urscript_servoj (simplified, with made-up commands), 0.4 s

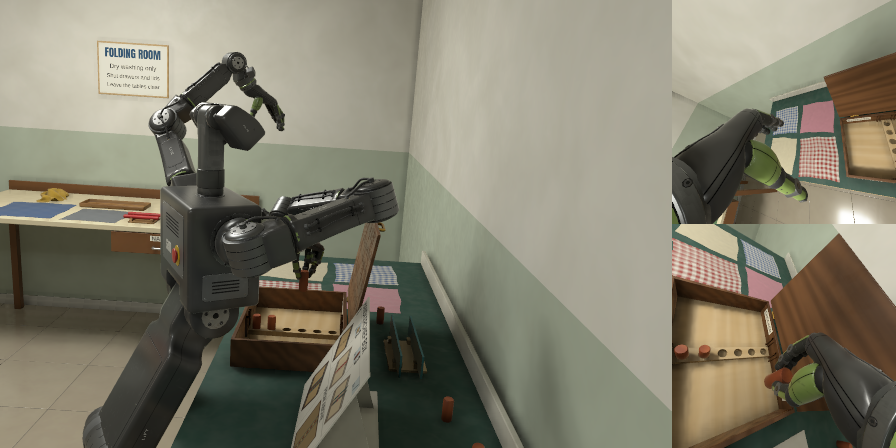R joints 108 4 -99 125 63 -80 103, 322 93 255, 0 0 -100, 92 39 0, 17, tips 15 30 124, 24 60 125, 7 64 125, -10 43 56, -22 42 51. L joints 9 126 27 71 122 -95 -1, 346 477 635, 0 0 -100, -100 0 0, 96, tips 15 12 123, 21 -106 124, 4 -106 125, -13 -107 122, -28 -104 102. Torso joints 475. Base. Camera -382 -1327 777, 48 85 -23, 88 -48 6
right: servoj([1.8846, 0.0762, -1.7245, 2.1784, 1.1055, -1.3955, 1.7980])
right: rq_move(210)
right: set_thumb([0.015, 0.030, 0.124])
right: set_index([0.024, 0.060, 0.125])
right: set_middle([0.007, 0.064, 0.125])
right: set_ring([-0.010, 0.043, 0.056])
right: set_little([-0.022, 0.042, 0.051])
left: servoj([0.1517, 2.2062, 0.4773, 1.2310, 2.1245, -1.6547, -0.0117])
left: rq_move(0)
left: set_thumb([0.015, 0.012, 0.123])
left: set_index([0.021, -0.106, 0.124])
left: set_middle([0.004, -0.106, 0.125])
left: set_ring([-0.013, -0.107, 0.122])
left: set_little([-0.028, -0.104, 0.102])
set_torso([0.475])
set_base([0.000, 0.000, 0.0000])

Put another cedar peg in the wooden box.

right: servoj([1.5864, -0.1819, -1.7037, 1.8827, 0.9040, -1.5695, 1.8033])
right: rq_move(250)
right: set_thumb([0.016, 0.055, 0.115])
right: set_index([0.022, 0.050, 0.122])
right: set_middle([0.006, 0.049, 0.118])
right: set_ring([-0.010, 0.043, 0.055])
left: servoj([0.1482, 2.2116, 0.4800, 1.2263, 2.1283, -1.6559, -0.0114])
set_torso([0.473])
set_base([0.000, 0.000, -0.0001])
